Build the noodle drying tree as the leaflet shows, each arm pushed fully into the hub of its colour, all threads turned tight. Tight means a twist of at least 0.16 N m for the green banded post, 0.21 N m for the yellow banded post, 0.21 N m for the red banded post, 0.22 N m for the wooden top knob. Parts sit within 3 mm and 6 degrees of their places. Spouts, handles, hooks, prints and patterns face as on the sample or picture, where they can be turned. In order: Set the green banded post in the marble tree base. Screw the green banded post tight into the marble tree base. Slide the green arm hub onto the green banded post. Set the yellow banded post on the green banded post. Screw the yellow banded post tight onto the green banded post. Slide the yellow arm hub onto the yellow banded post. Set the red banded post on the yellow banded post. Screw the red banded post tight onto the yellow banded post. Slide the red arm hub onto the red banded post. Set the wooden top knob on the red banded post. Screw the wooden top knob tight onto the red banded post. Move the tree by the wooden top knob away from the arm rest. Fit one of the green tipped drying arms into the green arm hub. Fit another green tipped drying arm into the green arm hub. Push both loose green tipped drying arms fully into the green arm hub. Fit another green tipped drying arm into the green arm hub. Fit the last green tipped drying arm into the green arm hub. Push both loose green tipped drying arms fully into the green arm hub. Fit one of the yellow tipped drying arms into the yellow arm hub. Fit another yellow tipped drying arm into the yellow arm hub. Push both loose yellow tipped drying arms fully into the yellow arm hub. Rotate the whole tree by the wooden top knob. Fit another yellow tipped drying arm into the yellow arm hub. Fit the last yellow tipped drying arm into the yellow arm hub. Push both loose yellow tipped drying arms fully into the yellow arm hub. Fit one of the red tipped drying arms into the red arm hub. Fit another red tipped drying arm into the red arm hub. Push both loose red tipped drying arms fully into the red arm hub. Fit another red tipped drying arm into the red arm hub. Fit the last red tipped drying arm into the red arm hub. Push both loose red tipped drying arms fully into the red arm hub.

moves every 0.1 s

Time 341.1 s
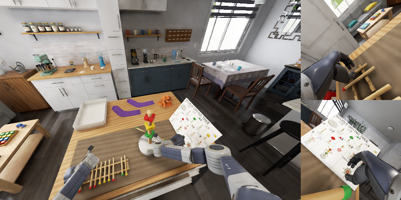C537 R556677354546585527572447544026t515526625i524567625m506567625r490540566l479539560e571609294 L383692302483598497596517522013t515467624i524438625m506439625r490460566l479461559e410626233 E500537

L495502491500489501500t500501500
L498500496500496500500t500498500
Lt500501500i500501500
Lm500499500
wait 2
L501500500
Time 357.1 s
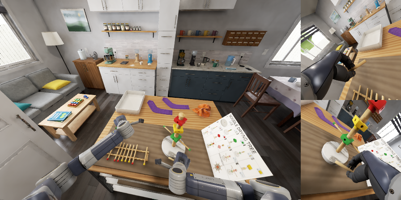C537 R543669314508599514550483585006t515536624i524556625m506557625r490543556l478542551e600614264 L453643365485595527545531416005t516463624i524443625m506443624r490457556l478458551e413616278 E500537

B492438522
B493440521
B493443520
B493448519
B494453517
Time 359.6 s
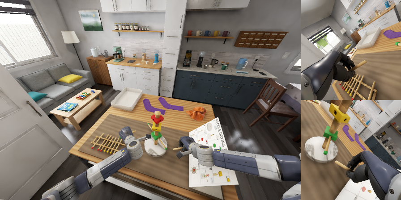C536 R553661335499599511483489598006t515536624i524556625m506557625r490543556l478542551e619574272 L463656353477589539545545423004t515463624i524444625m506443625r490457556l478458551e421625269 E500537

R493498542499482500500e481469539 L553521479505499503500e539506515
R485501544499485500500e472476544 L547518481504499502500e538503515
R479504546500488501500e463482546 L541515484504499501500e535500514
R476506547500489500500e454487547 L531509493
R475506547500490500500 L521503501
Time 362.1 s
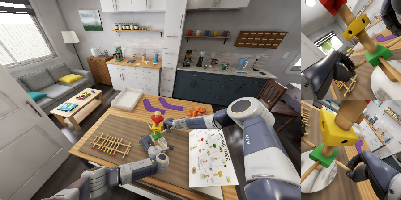C537 R533665372496600507448492585006t515536624i524556625m506557625r490543556l478542551e583558308 L491666347471585544543553427004t516463624i523443625m506444625r490457556l478458551e444625279 E500537

R494499496 L504500502
R494500495 L504500502
R495500495 L505499502
R496499496 L504499502
R497499497
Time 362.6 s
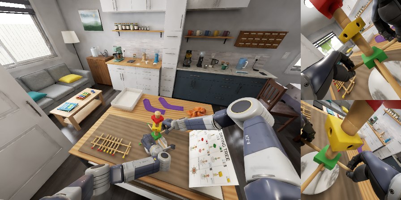C537 R530665371496600507448492585006t515536624i524556625m506556625r490543556l478542551e583559308 L494666349471585544542553426001t516461624i523445624m506445624r490457556l478458551e447624281 E500537

Lt500491497i500503499
hold
hold
Rt501508498i499496499m500497499 Lt499511502i501493502m500491502r500502507l501502506
R499499498t500503499i500499499m500499499 L498499498t499517502i501487502m500486502
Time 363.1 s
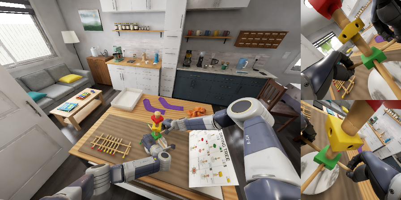C537 R530665371496600507448492585006t515536624i524556625m506557625r490543556l478542551e583559307 L494666349471585544542553426000t516457622i523445624m506446624r490458557l478459552e447624281 E500537

R500499499t500499500i500501500m500501500 L497499497i501488501m500487501
R501498500t500498500i500502500m500502500 L497499496
R506492502t500497500i500503500m500503500 L494494491r500500502l500500502
R512487505t500496500i500504500m500504500 L490488486r500500502
R519487509t500493500i500509500m500508500r500498504l501499504 L482489482r500500502l500500502
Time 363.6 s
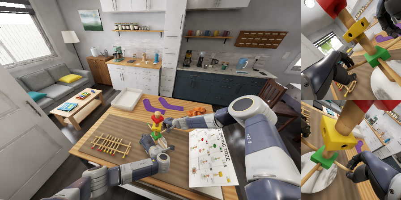C537 R533663372496600507448492585013t515532624i524560625m506560625r490543556l478542551e583556307 L492664346471585544542553426025t515473624i524433625m506433625r490459564l479461558e443625279 E500537

R524491513l500499503e502495499 L474494479r500500502e474508481
R529495517i500505500r500498507l501498506 L467498479e470509475
R534501519m500502500l500499503 L465502481r500501501e470508471
R529509516l500500503 L471512490e478504478
R518519511r500500502l500500502e506530498 L478523502500499500500e491500493
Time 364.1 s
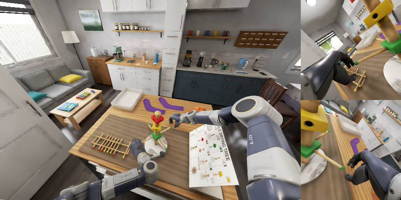C537 R547661381496600507448492585025t515527624i524567625m506567625r490540563l478540557e586558307 L478663337472585544542553426026t515473624i524433625m506433625r490460566l479461559e429629266 E500537

R508530506r500500502e505541497 L484531513500499499500e497500498
R502538501e499544497 L487534519501499499500e502500502
R498541499r500500502l501500501e493545496 L490531517501499499500e505499505
R496540498501500500500e491547494 L493523512e505499506
R497533498e490542492 L496512505e503499504
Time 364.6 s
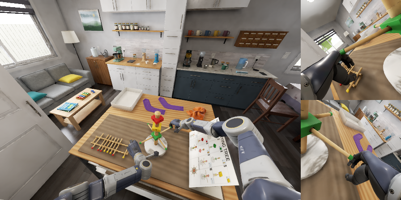C537 R550683383496600507448492585026t515527624i524567625m506567625r490540566l479540559e585581304 L470681345472585545544553427026t515473624i524433625m506433625r490460566l479461559e429629266 E500537

R498525498 L498503501
R499513498 L499499499
hold
hold
hold
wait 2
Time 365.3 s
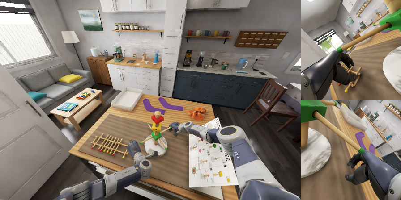C537 R549690383496600507448492585026t515527624i524567625m506567625r490540566l479540559e582589302 L470682345472585545544553427026t515473624i524433625m506433625r490460566l479461559e430629267 E500537

L500499499
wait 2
L496497495
L493494491
L497486489499499502500
L505477488498498504500
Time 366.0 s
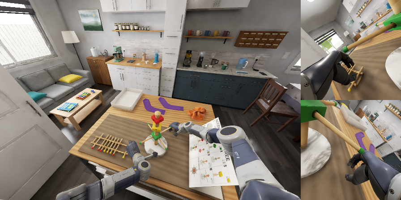C537 R549690383496600507448492585026t515527624i524567625m506567625r490540566l479540559e582589302 L469679343471585544544553427026t515473624i524433625m506433625r490460566l479461559e428630264 E500537

L510473488497499505500
L511473489497499505500
L511472489497498505500e508498512
L511472489497498505500e509497514
L510473489497498505500e511498510
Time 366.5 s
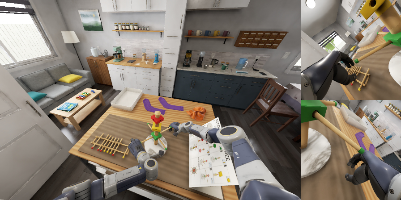C537 R549690383496600507448492585026t515527624i524567625m506567625r490540566l479540559e582589302 L474664337462584538541552425026t515473624i524433625m506433625r490460566l479461559e431629268 E500537

L510474490497498505500e515501503
L513478494498499504500e518502503
L516485498499499503500e520501506
L519493506e523499508
L523501513e524495513
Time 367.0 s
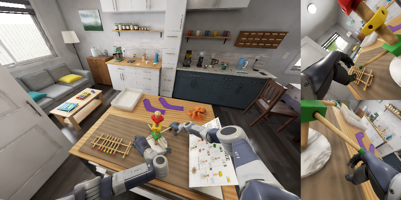C537 R549690383496600507448492585026t515527624i524567625m506567625r490540566l479540559e582589302 L481654335456583534539552424026t515473624i524433625m506433625r490460566l479461559e442629271 E500537

L524505516
L523506516m500499500
L519507514m500500501
L513508511m500499500
L507508509t501496500i499502500m500502500r500500499
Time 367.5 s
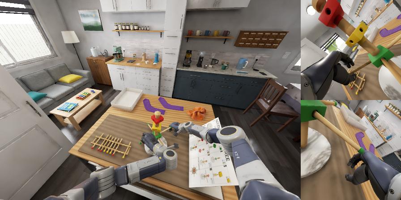C537 R549690383496600507448492585026t515527624i524567625m506567625r490540566l479540559e582589302 L494658344455583534539552424026t515473624i524433625m506432625r490460566l479461559e453625279 E500537

L503509508t500497500i500503500m500503500r500499500
L500510507t500497500i500501500m500502500
L499510507t500500501i500501500m500502500
L499506504t500497500i500501500
Lt500501500
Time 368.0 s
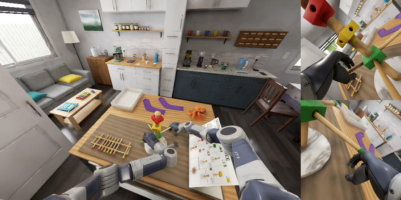C537 R549690383496600507448492585026t515527624i524567625m506567625r490540566l479540559e582589302 L495663348455583534539552424020t515470625i524435625m506435625r490459566l479461559e456624280 E500537

Lr500501500
Lt500496500i500503500m500504500
Li500504500m500505500
Li500504500
Lt500495500i500505500m500505500
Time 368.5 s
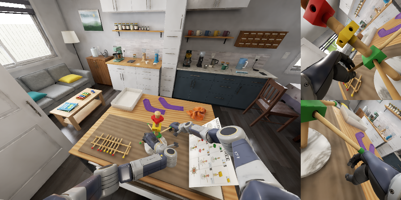C537 R549690383496600507448492585026t515527624i524567625m506567625r490540566l479540559e582589302 L495663348456583534539552424010t515466625i524440625m506440625r490460566l479461559e456624280 E500537

Lt500495500i500505500m500505500
Lt500495500i500505500m500505500
Lt500498499i500501499m500501499
Lt500493497i499502499m500502498r500499499
Lt501489495i499504498m500504497r500500497l500500497
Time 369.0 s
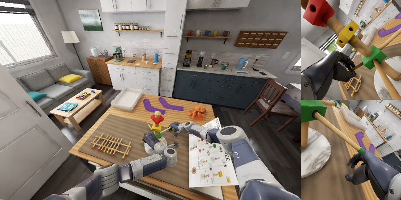C537 R549690383496600507448492585026t515527624i524567625m506567625r490540566l479540559e582589302 L495663348456583534539552424007t515464625i524442625m506442625r490460566l479461559e456624280 E500537

Lt501487496m500505498l501500497
Li499505498r500500497
Lt501489497r500500497l501499498
Lr500500497l500500498
Lm500506497r500500497l500500498
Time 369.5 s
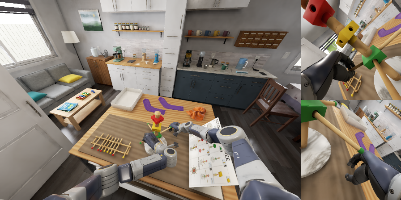C537 R549690383496600507448492585026t515527624i524567625m506567625r490540566l479540559e582589302 L495663348456583534539552424005t515462624i524442625m506442625r490460561l479460555e456624280 E500537

Lr500500497l500500498
hold
Lr500499497l500499498
hold
hold
L498502499503502495500r500499499l500499499
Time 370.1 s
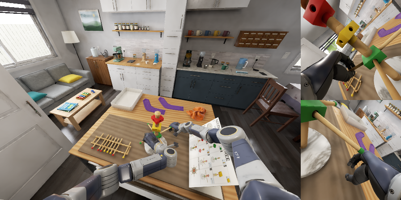C537 R549690383496600507448492585026t515527624i524567625m506567625r490540566l479540559e582589302 L495663348456583535539552425005t515462624i524443625m507443625r490459557l478459552e456624280 E500537

L496505499506503490500
L496506499507504488500
L497505499506504489500r499499499
L498503499504502494500
L499501499
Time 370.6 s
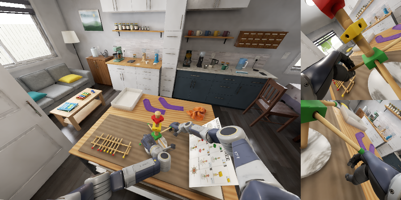C537 R550690383496600507448492585026t515527624i524567625m506567625r490540566l479540559e582589302 L494666349472585545544553427005t515462624i524443625m507443625r490458556l478458551e449628274 E500537

L500500499500500500500
hold
Lt501492497i499504499m499504498r500499500
L499499499t500497499i500501499m500501499
L498499498t500501500i500499500m500499500r500501500
Lt500502500i500498500m500498500r500501500
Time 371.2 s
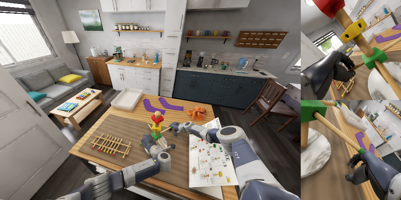C537 R549690383496600507448492585026t515527624i524567625m506567625r490540566l479540559e582589302 L494666348473585545544552427006t515463624i524442625m507442625r490457556l478458551e448628274 E500537

L497499497t500503500i500497500m500497500
L494494492t500504500i500496500m500496500
L490489486t500509500i500493500m500492500r500501504l501502502
L483490482l501502503
L476493481r500501507l501502506e481510475
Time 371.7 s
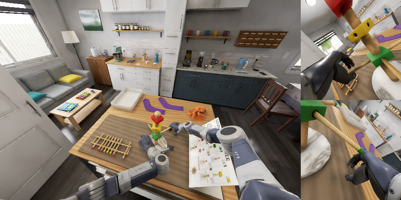C537 R549690383496600507448492585026t515527624i524567625m506567625r490540566l479540559e582589302 L490663343473585545544552427022t515472624i524435625m507434625r490459559l479460553e443631268 E500537

L470497479l500501505e479512463
L467501480r500500504e488514442
L470508487i500499500r500500502l500500502e504512436
L476516495r500500502l500500502e514506448
L484526506501500500500e505501482
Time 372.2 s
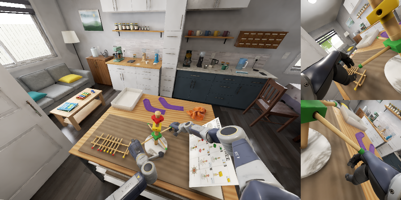C537 R550689383496600507448492585026t515527624i524567625m506567625r490540566l479540559e582589303 L475665336473585545544552427026t515474624i524433625m507433625r490460565l478461559e442637240 E500537

L489534514e492499515
L489537518e486497530
L490536518
L492529514
L494521509
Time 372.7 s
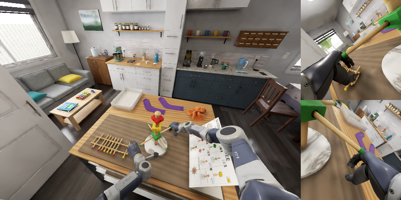C537 R549690383496600507448492585026t515527624i524567625m506567625r490540566l479540559e582589302 L470684345473585545544553427026t515474624i524433625m507433625r490460566l478461560e438635251 E500537

L497510504
L499502500
hold
hold
R495499496 L503498498
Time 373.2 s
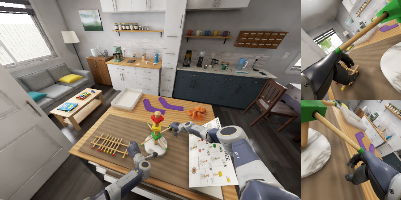C537 R549690383496600507448492585026t515527624i524567625m506567625r490540566l479540559e582589302 L469687346473585545544553427026t515474624i524433625m507433625r490460566l478461560e437635254 E500537

R492498494 L507497497
R492498494 L508497498
R493499494 L507498499
R494500495 L506499502
R492500494 L504500503
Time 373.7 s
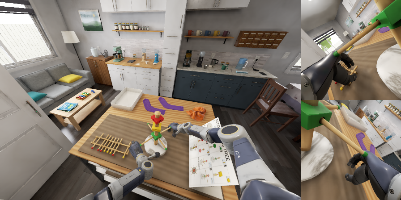C537 R546689381496600507449492585026t515527624i524567625m506567625r490540566l479540559e583588303 L473686346473585545544553428026t515474624i524433625m507433625r490460566l478461560e438634257 E500537

R490500493 L504499503
R489501493 L506499504
R488502492 L506499505
R486502492 L506499505
R486502492 L506499504
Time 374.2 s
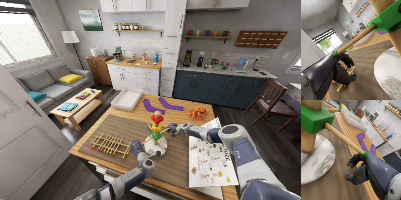C537 R544689380494600507449491586026t515527624i524567625m506567625r490540566l479540559e583587302 L475687349475585546545553428026t515474624i524433625m507433625r490460566l478461560e439633260 E500537

R485502491 L506499504
R485501491 L506498505
R486501491 L507499505
L507499505
L507498505
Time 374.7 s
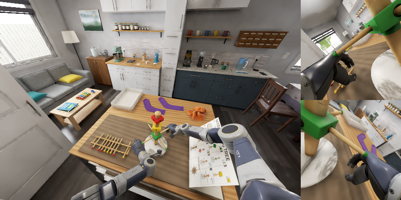C537 R542689378493600506450491586026t515527624i524567625m506567625r490540566l479540559e583587303 L477688351475585546546552428026t515474624i524433625m507433625r490460566l478461560e441632264 E500537

L508497503
L507497502
hold
R490503493 L506497502497499506500
hold
R491502494 L505497501
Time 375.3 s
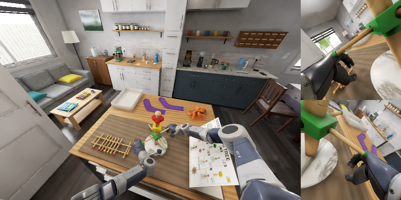C537 R542689379493600506450491586026t515527624i524567625m506567625r490540566l479540559e584587303 L477688352477585547546552428026t515474624i524433625m507433625r490460566l478461560e441632264 E500537

R499501499 L497497496
R510499504 L486497490497498505500i500499500m500499500
R522492503 L475497488495491503500t501495499i500501500m500501500l501500499
R532485499 L468496488493485498500t500497500i500502500m500503500l501500500
R539478490 L461495490491479494500i499500500m500501500
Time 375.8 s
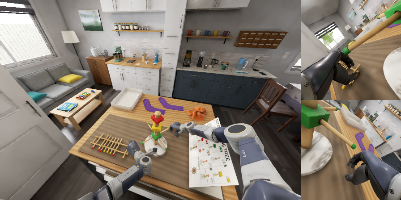C537 R553685379496600507448492585026t515527624i524567625m506567625r490540566l479540559e587585301 L466686347473589537557546432022t515471624i524434625m507434625r490460566l479461559e439634257 E500537

R543472481 L455495492490473491500t500495499i500502499m500502499r500500498l500500499e496498506
R537469472 L454496497491473490500t500498500i500504500m500503500r500500501l500500501
R525470464 L453498503492476491500i501503501m500504501r500500501
R510470455 L449504512493480492500t500500501i500502501r500500501l500500501
R498470448 L447508519495484493500i500499500m499500500
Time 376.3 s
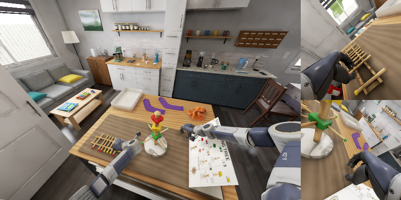C537 R567669360496600508448491585026t515527624i524567625m506567625r490540566l479540559e608567289 L439687348478597511588524459016t515469624i524437626m507438626r490460566l479461560e436632262 E500537

R491470444 L448511524497487495500t500494499i499503499m500502499r500500498l500500498
R490471443 L452512525498490496500t500499500i500502500r500500499l500500499
R490472445 L463509521499493497500t500495498i500504499m500504499r500500499l500500499
R491475450 L474506514500496498500t500501500i500499500m500499500r500500501l500500501
R492480460 L487503507500498499500t500496499i500501500m500501500r500499500l501500500
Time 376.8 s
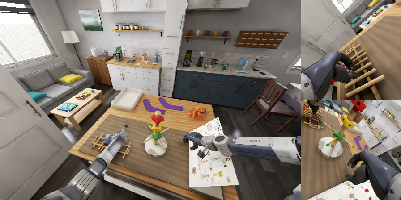C537 R563654332496600508448491585026t515527624i524567625m506567625r490540566l479540559e619550273 L420692359483599505594517472010t515465623i523439625m506440624r490460565l478461559e433626275 E500537

R494486471 L496500501t500502501i500499501m500499501r500500501l501500501
R497493484 Lt500497500i500502500m500502500r500500499l501500499
Lt500503501i500501500m500499500r500500501l500500501
R499499500 Lt500503501m500499500
Lr500500501l500500501
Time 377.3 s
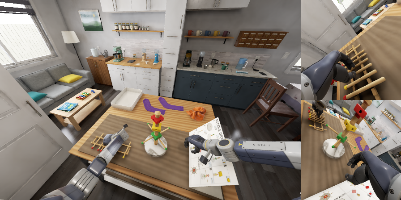C537 R562651327496600507448492585026t515527624i524567625m506567625r490540566l479540559e620546268 L420692360483598505594517472012t515466624i524440625m506439625r490460566l479461560e433626276 E500537

L499501499
L499508499
L500515499
L500517499
L500515499
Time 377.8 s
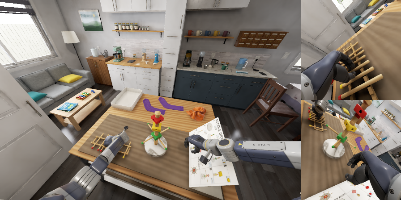C537 R562651327496600507448492585026t515527624i524567625m506567625r490540566l479540559e620546268 L420699360483598504594517472013t515467625i524440625m506439625r490460566l479461560e434625278 E500537

R499500499 L500508499
L499502499
Lm500499501
Lt500496500i500503500m500502501
Lt500495500i500504500m500503501
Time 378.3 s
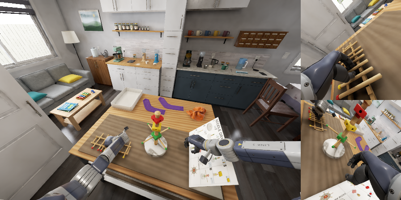C537 R561651327496600507448492585026t515527624i524567625m506567625r490540566l479540559e620546269 L420700360483598505594518472009t515465625i524441625m506441625r490460566l479461560e435624279 E500537

Lt500495500i500504500m500504500
Lt500499500i500501500m500501500
Lt500494498i500502499m500502499r500500499l500500499
Lt501490496i499504498m500503498r500500497l500500497
Lt501487495i499505498m500505497l501500497
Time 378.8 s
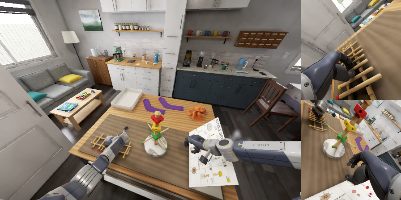C537 R561651327496600507448492585026t515527624i524567625m506567625r490540566l479540559e620546269 L419700360483598505594518472006t515463624i524442625m506443625r490460564l479461558e435624279 E500537

Lr500500497
Lr500500497l501499497
Li499505498
Lt501489497r500500497
Lr500500497l500500498
hold
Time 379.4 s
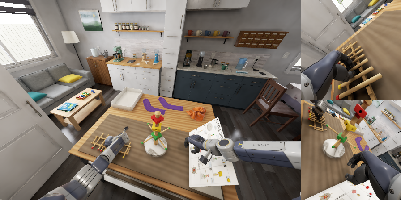C537 R561651327496600507448492585026t515527624i524567625m506567625r490540566l479540559e620546269 L419700360483598505594518472005t515463624i524442625m507443625r490460560l479460554e435624279 E500537

L499499499r500499497l500500498
L499491499e494499499
L500482499
L502476499r499499499l500499499
L506474498
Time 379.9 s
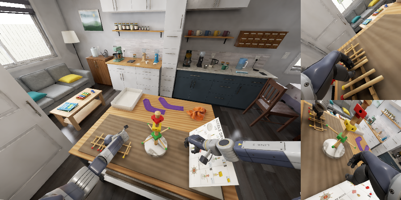C537 R562651327496600507448492585026t515527624i524567625m506567625r490540566l479540559e620546268 L420694360483598505594517472005t515463624i524442625m507443625r490459557l479460552e433625276 E500537

L515470499
L524470499r500499499l500499499
L531477499
L533487499
L528496499
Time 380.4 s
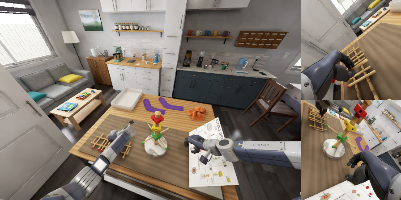C537 R561651327496600507448492585026t515527624i524567625m506567625r490540566l479540559e620546268 L434681360483598505594517472005t515463624i524442625m507443625r490458556l478458551e436625278 E500537

L521501499
L511502499
hold
hold
hold
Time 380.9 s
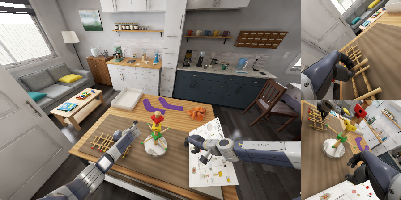C537 R561651327496600507448492585026t515527624i524567625m506567625r490540566l479540559e620546268 L440682360483598505594517472005t515463624i524442625m507443625r490458556l478458551e438624280 E500537

hold
hold
hold
Re502503498
Re504507495
hold
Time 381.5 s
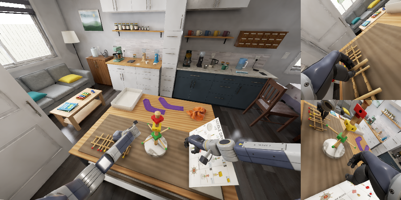C537 R561652327496600507448492585026t515527624i524567625m506567625r490540566l479540559e621548267 L440682360483598505594517472005t515463624i524442625m507443625r490458556l478458551e438624279 E500537

Re503508495
hold
Re502505497 L499499499
hold
hold
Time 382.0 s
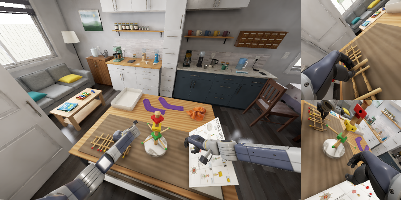C537 R561651327496600507448492585026t515527624i524567625m506567625r490540566l479540559e622550264 L439682360483598505594517472005t515463624i524442625m507443625r490458556l478458551e438624280 E500537

hold
B500502499
B501507497
B502515494
B504524491
B505533487
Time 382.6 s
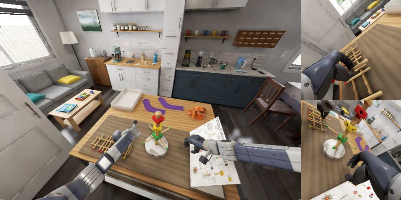C536 R560652327496600507448491585026t515527624i524567625m506567625r490540566l479540559e620550265 L438681360483598505594518472005t515463624i524442625m507443625r490458556l478458551e436624280 E500537

B507540484
B508547481
B509553479
B509558477
B510561475
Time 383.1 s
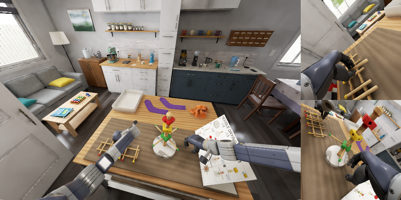C537 R561651327496600507448492585026t515527624i524567625m506567625r490540566l479540559e622550265 L439682360483598505594517472005t515463624i524442625m507443625r490458556l478458551e438624280 E500537

B511564474
B512566474
B511567473
B511566473
B511564474
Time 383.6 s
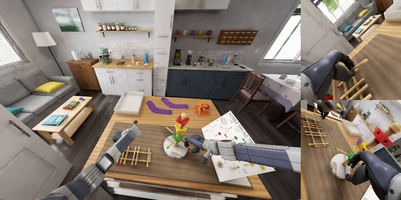C537 R562651327496600507448492585026t515527624i524567625m506567625r490540566l479540559e623550265 L440682360483598505594517472005t515463624i524442625m507443625r490458556l478458551e439624280 E500537

B511560476
B510556477
B508551479
R502500499 B507545482
B506538485
